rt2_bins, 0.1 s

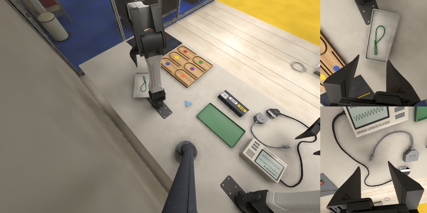R 401 -292 119, 0 3 -100, 2 100 3, 75. L 114 507 122, -10 -20 -97, -80 60 -4, 75. Camera -122 48 623, 26 34 -90, 79 -62 0

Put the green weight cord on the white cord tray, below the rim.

1 128 128 128 128 128 128 0 128 128 128 128 128 128 0
